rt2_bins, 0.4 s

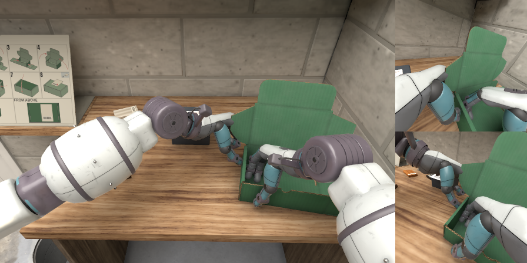R 666 -201 845, -15 29 -95, 96 27 -7, 62, tips 22 13 153, 30 100 154, 7 91 150. L 734 -166 892, -14 -70 -70, -99 16 4, 27, tips 1 -35 148, 22 -110 155, 9 -55 94. Base. Camera 236 -165 1379, 73 20 -65, 25 -97 -1

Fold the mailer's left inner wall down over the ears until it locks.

0 128 128 128 128 128 128 124 128 128 128 128 128 128 128 128 128 125 129 126 119 180 126 173 135 144 132 128 130 128 127 129 128 128 128 128
